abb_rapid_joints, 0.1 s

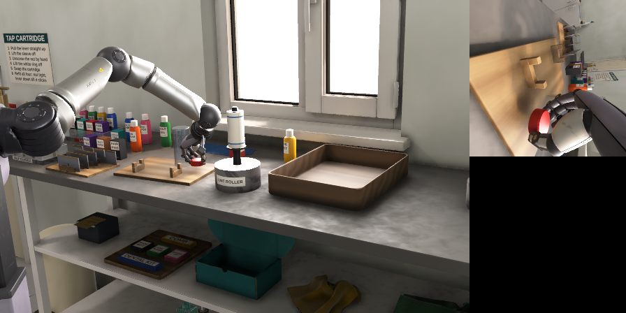R joints 122 28 -54 80 -91 73 10, 453 -512 41, 41 -27 -87, 55 83 0, 31, tips 14 19 104, 18 64 105, 3 62 106, -11 57 102. Torso joints 729. Base. Camera -1156 -516 509, 96 -7 -28, -8 -100 -4
MoveAbsJ [122.4,27.8,-53.8,80.3,-91.1,73.3,10.1], vmax, fine, tool0;
g_MoveTo 31.3;
Set_thumb [13.8,18.9,104.1];
Set_index [17.9,63.7,105.0];
Set_middle [3.3,61.8,105.9];
Set_ring [-10.5,57.0,102.3];
Set_torso [729.0];
Set_base [0.0,0.0,0.0];

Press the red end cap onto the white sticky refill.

MoveAbsJ [128.5,24.1,-59.6,83.9,-92.0,74.3,15.3], vmax, fine, tool0;
g_MoveTo 16.6;
Set_thumb [13.9,44.2,96.0];
Set_index [16.9,50.1,102.1];
Set_middle [3.9,46.1,100.9];
Set_ring [-10.5,56.4,102.3];
Set_base [-0.1,-0.2,0.0];
